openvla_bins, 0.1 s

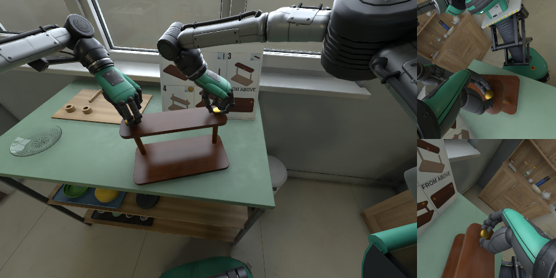R 25 -94 516, -2 66 76, 100 4 -1, 18, tips 15 30 124, 24 63 125, 6 64 125, -10 43 56, -22 41 51. L -231 -57 474, -1 66 75, -80 -46 38, 18, tips 15 -31 124, 24 -65 125, 6 -62 124, -10 -43 56, -22 -42 51. Base. Head -11 41. Camera 494, 2 -67 -75

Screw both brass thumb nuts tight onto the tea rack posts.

129 128 128 126 127 129 9 128 126 129 128 129 128 128 129 128 128 128 128 128 128 128 128 128 128 128 127 129 8 127 130 128 128 127 128 128 127 129 128 128 128 128 128 128 128 128 128 128 128
